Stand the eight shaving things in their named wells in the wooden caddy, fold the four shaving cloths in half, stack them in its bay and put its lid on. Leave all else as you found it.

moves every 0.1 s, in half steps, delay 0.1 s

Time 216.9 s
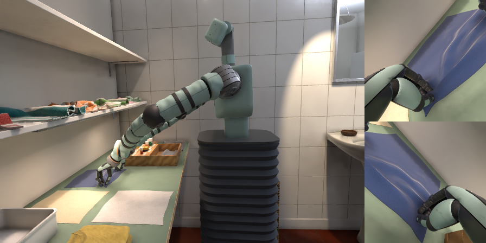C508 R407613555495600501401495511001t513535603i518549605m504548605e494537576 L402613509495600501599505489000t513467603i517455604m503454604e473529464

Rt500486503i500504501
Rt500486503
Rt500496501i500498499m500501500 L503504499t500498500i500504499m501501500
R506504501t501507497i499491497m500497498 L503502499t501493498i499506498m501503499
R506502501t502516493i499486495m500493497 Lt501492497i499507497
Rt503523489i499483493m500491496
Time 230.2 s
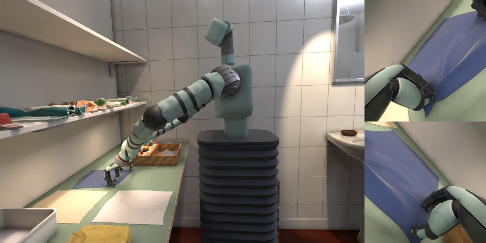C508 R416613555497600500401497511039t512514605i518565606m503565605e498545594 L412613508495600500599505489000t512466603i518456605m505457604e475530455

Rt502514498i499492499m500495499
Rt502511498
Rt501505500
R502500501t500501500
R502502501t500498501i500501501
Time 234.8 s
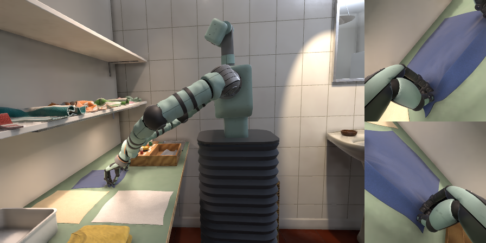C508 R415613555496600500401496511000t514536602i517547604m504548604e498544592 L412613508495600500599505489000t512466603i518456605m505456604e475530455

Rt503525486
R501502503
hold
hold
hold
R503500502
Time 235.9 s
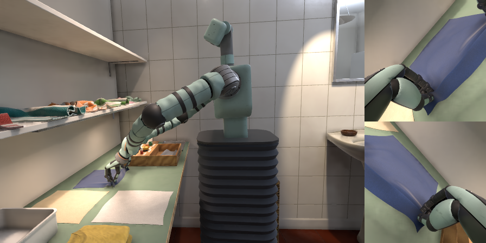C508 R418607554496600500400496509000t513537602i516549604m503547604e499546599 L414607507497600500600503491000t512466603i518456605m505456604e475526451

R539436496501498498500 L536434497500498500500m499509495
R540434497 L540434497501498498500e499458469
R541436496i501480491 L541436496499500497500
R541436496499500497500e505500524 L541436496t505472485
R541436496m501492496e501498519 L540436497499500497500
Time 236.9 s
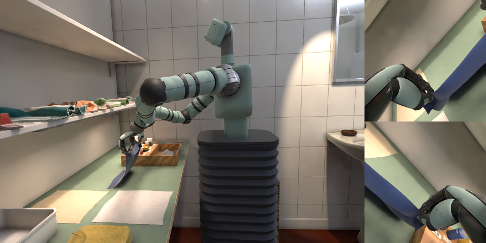C508 R438574552499600500400499509000t514537602i517548605m503546604e503548610 L435573505498600500600502492000t512465603i518455605m503456604e478507435

R540434497i499479490 L539434499499500497500
R539434499500500496500e495498488 L538432501
R538434501i499479490e493496484 L539434504498500495500
R537432504t502526485m500492496e492498477 L537432507
R535432508500500496500t502526485e484486489 L535432511499500497500
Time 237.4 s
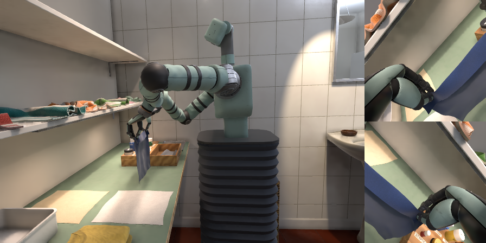C508 R450554552500600499400500509000t514537602i518548605m503544603e503549607 L446554505501600500600499491000t512465603i518455605m503456604e480493430

R536434513e469456519 L535434515500500496500
R537438520502500497500i498479490e457420556 L536438522498500495500
R537448537500500496500e463402582 L536448538
R535462552499500493500t504526485m502493497e483408591 L536462554499500497500
R536478563i498479489e509430587 L535478565500500496500
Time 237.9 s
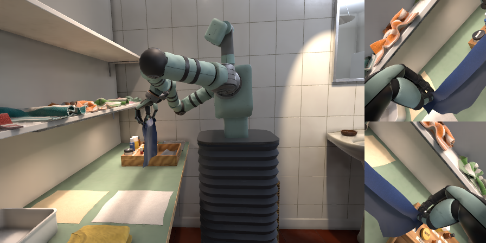C508 R459541558502600500400502509000t513538603i518547605m502543603e496535618 L455541511503600500600497491000t512465603i518455605m503456604e479484434

R533488569t504527484e528452585 L533488569
R532494570500502496500m501492496e538462579 L532494570499500497500
R530498569e545478571 L530498569
R530498569500500496500e554500562 L530498569501500498500
R530498569 L531498568501500498500
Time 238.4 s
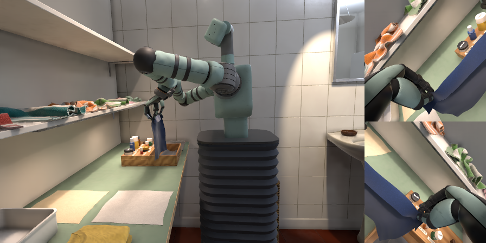C508 R468539579505600500401505509000t514538603i518547605m504544604e507522644 L464539532506600499599494491000t512465603i518455605m503456604e469478459

R529498567499500497500 L529496567499500497500
R529498567499500497500 L529498567
R529498567e572514540 L529498567
R529498567502500497500e571516533 L530498565501500498500
R529498567e573514529 L530498565
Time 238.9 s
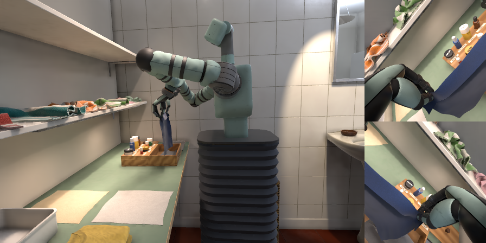C508 R475539596507600499401507509000t514538603i518547605m504544604e523525655 L470539550508600498599492492000t512465603i518455605m503456604e468475477

R530498565e575514526 L530498565501502498500
R530500565499500497500e578514521 L530498565
R528500564500500496500e573514513 L528498564503500499500
R526498560e565516507 L526496560
R524498555e556516502 L525498553501500498500
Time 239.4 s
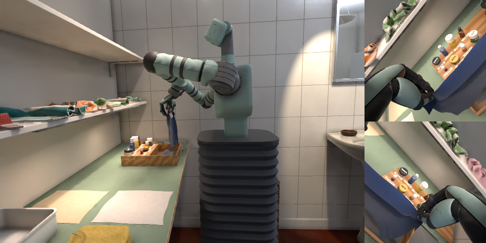C508 R483539617509600498401509508000t514538603i518547605m504544604e548530662 L479539571509600498599491491000t512465603i518455605m503456604e472475501

R521498544e544514499 L521498544
R516498532e531512497 L515496534503500499500
R509498521e518508496 L510496519
R506496510501500498500e508504498 L507498508
R503496502 L503498502
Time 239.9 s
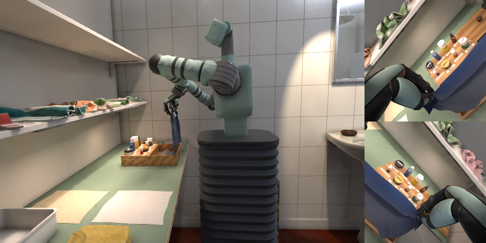C508 R486540626510600499401510509000t514538603i518547605m504544604e556533661 L482539579510599499599490492000t512465603i518455605m503456604e475476509

hold
hold
hold
hold
R502496497
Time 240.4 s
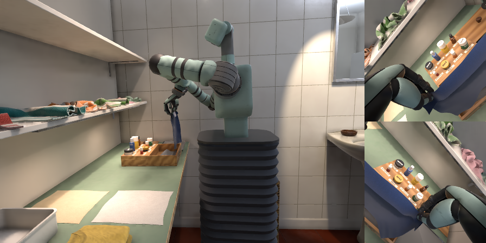C508 R487540627510599499401510509000t514538603i518547605m504544604e556533661 L482539580510599499599490491000t512465603i518455605m503456604e475476510

R501496494 L501498494
hold
R502496497
hold
hold
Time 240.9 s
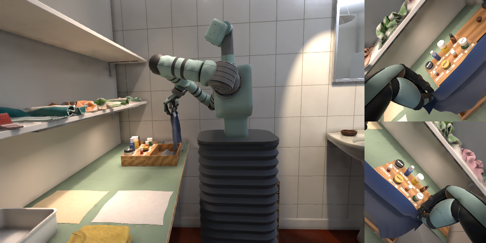C508 R487540626510599499401510509000t514538603i518547605m504544604e556532661 L482539579510599499599490491000t512465603i518455605m503456604e475476509

hold
hold
hold
hold
hold
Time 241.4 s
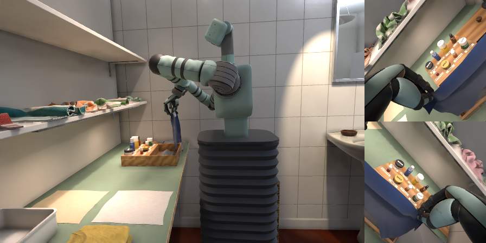C508 R487540626510599499401510509000t514538603i518547605m504544604e556532661 L482539579510599499599490491000t512465603i518455605m503456604e475476509

hold
hold
hold
hold
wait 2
R500498500 L500498500
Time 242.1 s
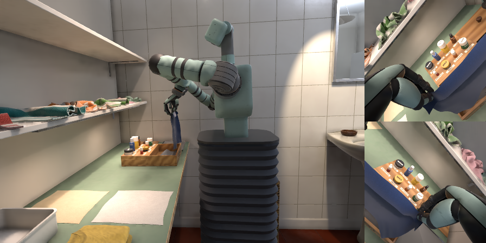C508 R487540626510599499401510509000t514538603i518547605m504544604e556532661 L482539579510599499599490491000t512465603i518455605m503456604e475476509

R496500503 L498500503
R492502507 L493506508
R487504511 L490510510
R485506515 L488510514
R482508515 L487512516
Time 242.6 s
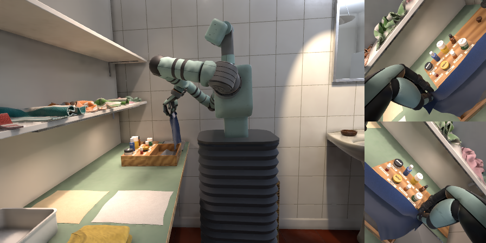C508 R484541628510599499401510509000t514538603i518547605m504544604e555534660 L480541581510599499599490491000t512465603i518455605m503456604e475478511

R485512515 L487516516
R489516512e494530483 L489520512
R493520508e497534480 L494524506
R499524502e505532480 L502526501
R508524498e513530480 L510524499
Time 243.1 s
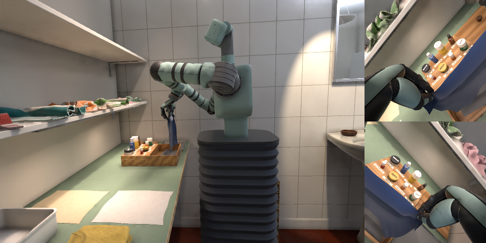C508 R480546632510599498401511508000t514538603i518547605m504544604e554541657 L477547586510599499599489491000t512465603i518455605m503456604e476484513

R515524497 L515522497
R520518497 L518518496
R521514496 L521516496
R518510496 L519512495
R514506496 L515506497
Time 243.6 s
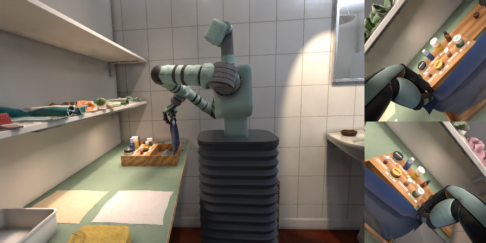C508 R484552632510599499401510509000t514538603i518547605m504544604e559547653 L480554586510599499599490491000t512465603i518455605m503456604e476487515

R509504496 L511502497
R506500497 L506502497
R504498497
hold
hold
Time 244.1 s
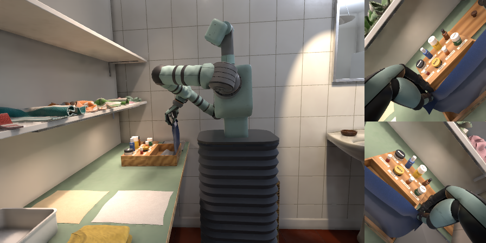C508 R486554632510599499401510509000t514538603i518547605m504544604e562549652 L483555585510599499599490491000t512465603i518455605m503456604e477488516

hold
hold
hold
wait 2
R502500497 L502500497
R502504497 L502504497
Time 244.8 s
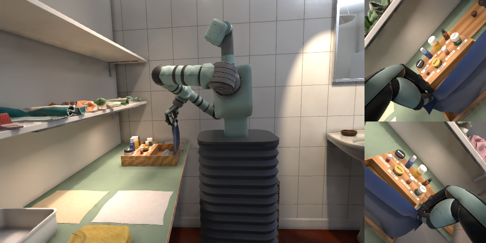C508 R486554632510599499401510509000t514538603i518547605m504544604e562549651 L483556585510599499599490491000t512465603i518455605m503456604e477488516

R502510497 L499510497
R497516496e500522479 L497518496
R490520497e495526476 L492520498
R485520498502500501500e492524477 L485520498
R482520499e489522478 L482520499
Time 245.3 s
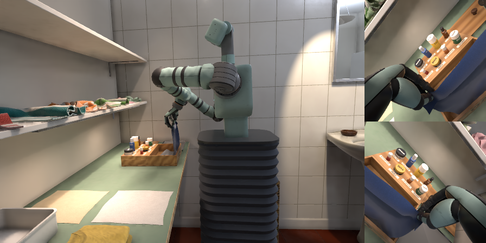C508 R484559632510599499401510509000t514538603i518547605m504544604e561554646 L481560585510599499599490491000t512465603i518455605m503456604e476492516

R480518498501500503500 L479518500501500503500
R480518498 L480520498
R482518499501500503500 L482520499501500503500
R482518499 L482520499501500503500
R482520499501500503500 L482518499501500503500
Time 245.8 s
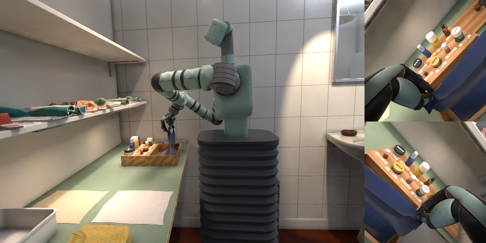C508 R479565633509600499401509509000t514538603i518547605m504544604e559558642 L475566586509600499599491491000t512465603i518455605m503456604e476496515

R482520499500500504500 L482520499501500503500
R483520497 L480520498501500503500
R485520498501500503500 L482520499503500504500
R484520500 L483520497
R482520499501500503500 L483520497501500503500
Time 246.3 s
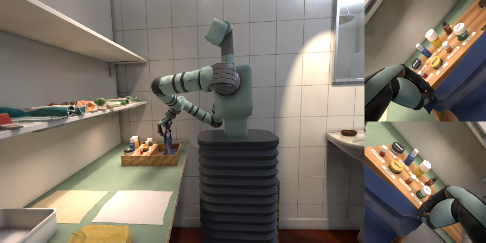C508 R473572633507600499401507509000t514538603i518547605m504544604e557561638 L470573586507600500599493491000t512465603i518455605m503456604e476501515

R483518497e490514481 L482520499500500504500
R483520497503500504500e492514482 L482520499
R482520499e493510487 L482520499501500503500
R484520500501500503500 L482520499e503534495
R482520499 L482520499501500503500e505542491
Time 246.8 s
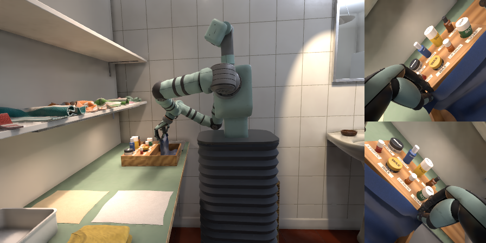C508 R468578633505600500400505509000t514538603i518547605m504544604e555564633 L464579586504600499600496491000t512465603i518455605m503456604e477507515

R483520497501500503500 L482520499e506536494
R483518497500500504500 L482520499501500503500e508534498
R484520500 L483520497503500504500e507536495
R484518500501500503500 L483520497e508528498
R485518498 L483520497501500503500e508520502
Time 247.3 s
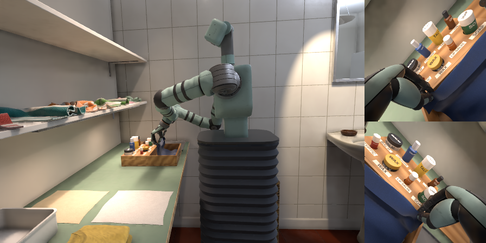C508 R462585634502600499400502509000t514538603i518547605m504544604e553566631 L458586587502600500600498491000t512465603i518455605m503456604e478517513

R485516498501500503500 L485516498
R488514498 L488514500501500503500
R492508498501500503500 L491508500
R497504498 L495504497
R498500499 L497502496
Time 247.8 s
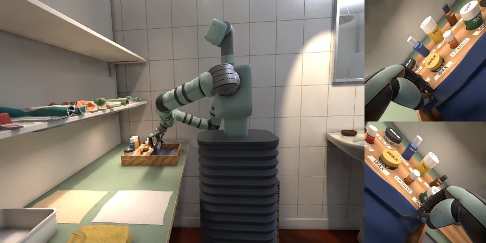C508 R458590634501600500400501509000t514538603i518547605m504544604e551566629 L454591587501600500600499491000t512465603i518455605m503456604e480521514

hold
R501498498
hold
hold
hold
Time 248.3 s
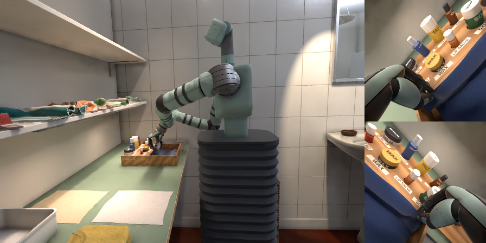C508 R458591634500600500400500509000t514538603i518547605m504544604e551566629 L453592587501600500600499491000t512465603i518455605m503456604e480521514

R504496497 L505498498
R508498498 L508500498
R514504496501500498500 L514502496501500498500
R519506495500500496500 L519504495499500497500
R524508495498500495500 L524506495498500495500
R528510495498500495500 L526508494
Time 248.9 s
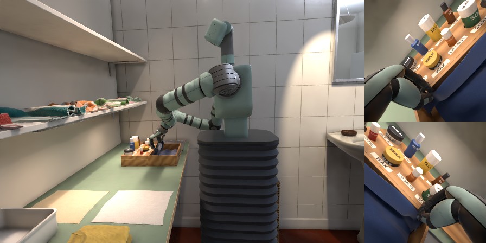C508 R460592633502600500400502509000t514538603i518547605m504544604e553567629 L456593587502600500600498491000t512465603i518455605m503456604e480522514

R528510495501500494500 L526508494500500496500
R528508495501500494500 L528506495499500493500
R529506493499500493500 L528506495499500493500
R529506493498500492500 L528506495499500493500
R528504495498500492500 L529504493499500490500
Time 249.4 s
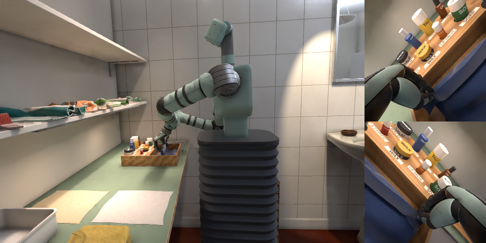C508 R468595633508600500401508509000t514538603i518547605m504544604e559567629 L463596586507600499599493491000t512465603i518455605m503456604e481524513

R530506496500500491500 L528502495499500490500
R530506496499500493500 L528504495499500493500
R529504493499500493500 L528504495499500493500
R529504493500500491500 L528504495499500493500e500500500
R530506496500500491500 L529506493500500491500e500500500
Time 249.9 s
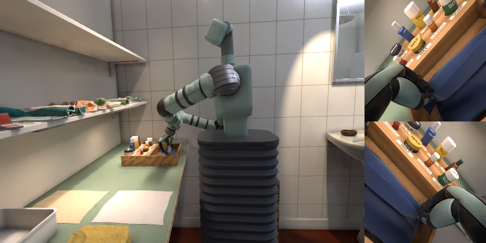C508 R477598631516599499402516509000t514538603i518547605m504544604e564567629 L472598585516599498598484492000t512465603i518455605m503456604e481526513

R528508495498500492500 L526506494499500490500
R525508496498500492500 L525508496499500490500
R523512497499500493500 L523512497
R518514496 L515512497
R508514498500500500500 L506512497
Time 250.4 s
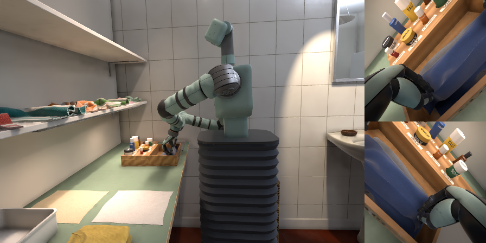C508 R484601631523597498403523509000t514538603i518547605m504544604e569567629 L479601584523597498597477492000t512465603i518455605m503456604e482528513

R499512497501500503500 L501512498501502503500e510520499
R499506497 L499508497e509522496
R501502498501500503500 L499502497e506516497
Le505510498
L501498498
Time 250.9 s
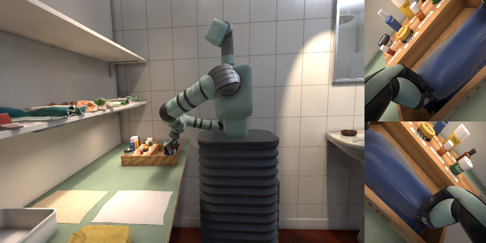C508 R484604631521598498403521509000t514538603i518547605m504544604e570567628 L479604584522598498597478491000t512465603i518455605m503456604e484531512

hold
hold
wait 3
R501498498 L501498498501498503500
hold
R499500497501500503500 L501500498501500503500
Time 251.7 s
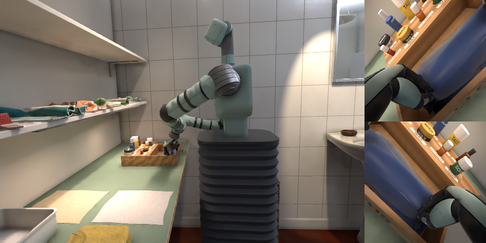C508 R484604631521598498403521509000t514538603i518547605m504544604e570567627 L478604584521598498597479491000t512465603i518455605m503456604e484532512

R498500499502500505500 L499502497500500504500
R500502500502500505500 L499502497500500504500
R501502498500500504500 L499502497502500505500
R499504497500500504500 L498502499502500505500
R499504497502500505500 L498504499500500504500e507514499
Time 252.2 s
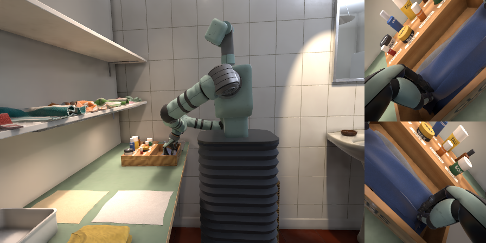C508 R483606631517598498402517509000t514538603i518547605m504544604e571568627 L478605584517599499598483491000t512465603i518455605m503456604e485533512

R499502497501500507500 L499504497500500504500e511520497
R499502497501500507500 L499502497502500505500e508516498
R498500499502500505500 L500500500501500507500e507506499
R498500499502500505500 L501500498501500507500
R498500499502500505500 L499500497502500505500
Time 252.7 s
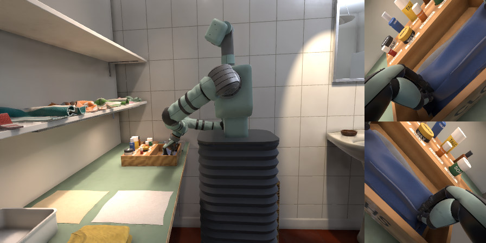C508 R482607631512599499401512509000t514538603i518547605m504544604e573568625 L477607584512599499599488491000t512465603i518455605m503456604e487536512

R501502498500500504500 L498502499502500505500
R499502497500500504500 L498502499502500505500
R498500499502500505500 L499500497500500504500e508512498
R500500500502500505500 L499500497500500504500e509518496
R501500498502500505500 L498500499502500505500e509516496
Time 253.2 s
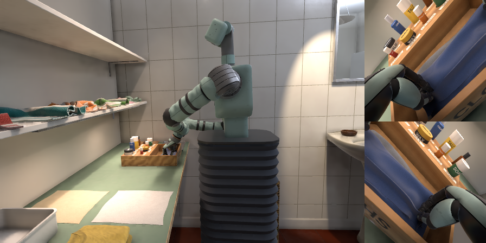C508 R481608631507600499401507509000t514538603i518547605m504544604e574568624 L476608584507600499599493491000t512465603i518455605m503456604e488537512

R499500497500500504500 L499502497
R498500499 L499500497500500504500
hold
R501500498501500503500
hold
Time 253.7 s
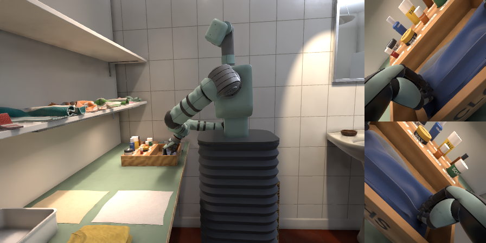C508 R481608631504600499401504509000t514538603i518547605m504544604e575568624 L476608584504600499600496491000t512465603i518455605m503456604e489540512

hold
R501498498
hold
R501498498
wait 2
Rt502521489i498482492m500494497 Lt504478489i498518491m501507496
Rt500508496i499491496m499499499 L503498499501500503500t502490497i499508497m500502499
R501500498501500503500t499491501i499503500m499507501 Lt501506501i500495500m500493501
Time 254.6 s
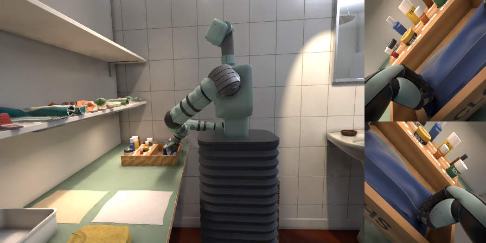C508 R481608631503600500400503509000t515538603i519547605m504544604e576568624 L476608584503600500600497491000t512465603i518455605m504456604e489540512

Rt498493502i498500500m499503502 L504498497501500503500t501504502i500497500m500496501
R504496497501500503500t498486502i499506500m500510502 L504498497501500503500t501511501i499491499m500491500
Rt499492501i500503500m500504501 L504496497501500503500t501506501i499495500m500498500
R504496497501500503500t500491500i500507500m500507500 Lt500508500i499490500m500494500
Rt500499500i500501500m500500499 L502496497501500503500t500502500i500496500m500499500
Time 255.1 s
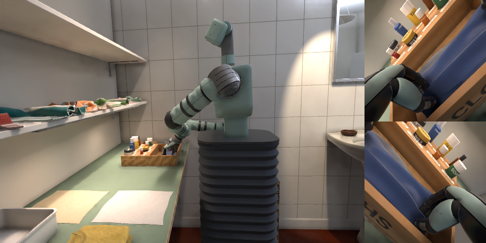C508 R481609631501600500400501509013t512526605i518552605m503552606e577568623 L476608584501600500600499491012t513473604i517448605m503448605e489540512

R504496497501500503500t500495500i500505500m500505500 Lt500506500i500493500m500493500
R504496497500500504500t500499500i500501500m500501500 L503498499501500503500t500501500i501499500m500498500
Rt500494500i500507500m500507500 Lt500507500i500495500m500493500
Rt500499500i500501500m500501500 L504496497499500502500t500502500i500499500m500498500
Rt500494500i500506500m500506500 Lt500507500i500494500m500493500
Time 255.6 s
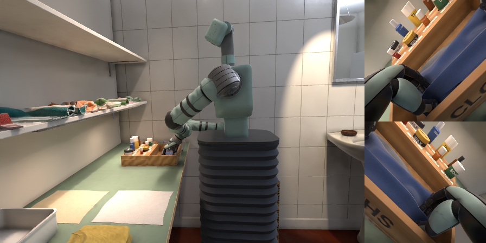C508 R482608631498600500400498509023t513522604i518557605m503557605e578568623 L476608584499600500600501491024t513479604i518442605m503442605e490540512

Rt500492500i500505500m500505500
Rt500492500 Lm500496500
Rt500492500
R505498498
Rt501495500 Lt500501500i500499500m500499500
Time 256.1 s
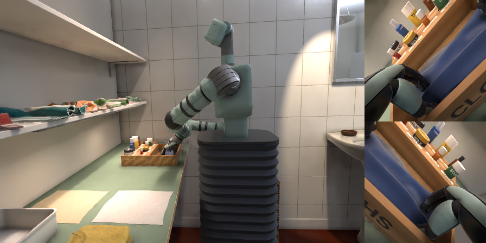C508 R481608631499600500400499509036t513515605i518563605m503563605e578568623 L476608584499600500600501491035t512485604i518437605m503437605e490540512

Rt501493499i500502500m500502500 Lt500502500i500498500m500498500
hold
Ri500502500m500502500 L504496497
Rt500493500
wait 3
Rt499494500
